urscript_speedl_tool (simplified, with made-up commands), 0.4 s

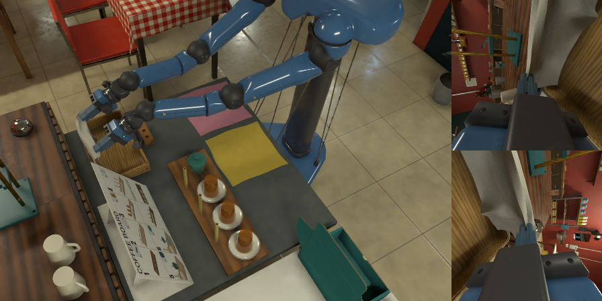R -508 1179 1014, -78 46 -42, -41 -89 -22, 2. L -428 1177 865, -78 46 -42, 40 89 22, 2. Base. Camera 2130, 2 81 59, 100 -3 0

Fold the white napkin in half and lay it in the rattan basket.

right: speedl(in_tool([0.001, -0.061, 0.013, 0.06, 0.00, -0.01]), a=5)
right: rq_move(248)
left: speedl(in_tool([-0.001, 0.063, 0.017, -0.06, 0.01, 0.02]), a=5)
left: rq_move(255)
set_base([0.000, 0.000, 0.000])
